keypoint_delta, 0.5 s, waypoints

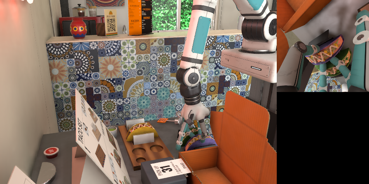R 229 461 807, 22 98 0, -23 5 97, 37, tips 0 -26 146, 103 -33 137, 15 21 146, -15 22 147, -100 -33 140. Base. Camera 1360, -1 32 95, 100 2 0

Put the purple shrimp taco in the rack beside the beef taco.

R494471500496501514502499486t500506497i487504508m498495498r503494498l506502504 B500500500
